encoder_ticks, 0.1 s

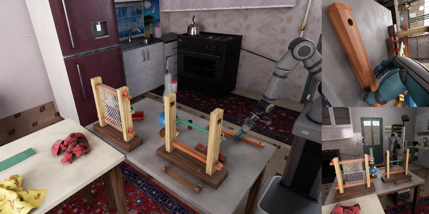R joints 61 36 -1 132 -40 -37 -33, 299 -321 817, 3 -50 -87, 100 6 0, 44, tips 13 11 105, 18 68 105, 3 68 105. Torso joints 571. Base. Camera 1281 45 1532, -64 -61 -47, -68 73 -4
2737,2463,2032,3552,1598,1623,1675,44,13,11,105,18,68,105,3,68,105,571,0,0,2048

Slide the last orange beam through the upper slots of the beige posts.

2736,2468,2032,3550,1602,1621,1673,44,13,11,105,17,67,105,3,68,105,571,0,0,2048
